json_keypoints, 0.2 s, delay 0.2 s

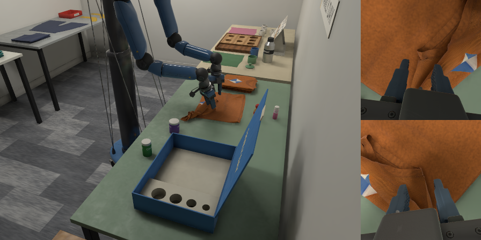R 524 -76 62, 22 26 -94, 76 -65 0, 42. L 515 80 58, 10 -12 -99, -79 -61 0, 38. Base. Camera 855 -1454 881, -30 78 -55, 94 35 -1
{"right": {"points": [497.5, -106.6, 175.3, 500.5, -55.6, 62.4, 547.7, -95.7, 62.5]}, "left": {"points": [503.2, 94.6, 176.8, 491.6, 62.2, 58.2, 537.8, 97.6, 58.3]}, "base": [0.0, 0.0, 0.000]}

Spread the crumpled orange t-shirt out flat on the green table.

{"right": {"points": [504.6, -108.4, 155.3, 508.7, -58.4, 42.4, 553.7, -96.6, 42.5]}, "left": {"points": [513.8, 97.9, 157.3, 503.4, 66.4, 38.7, 547.2, 99.9, 38.8]}, "base": [-0.1, 0.0, 0.000]}
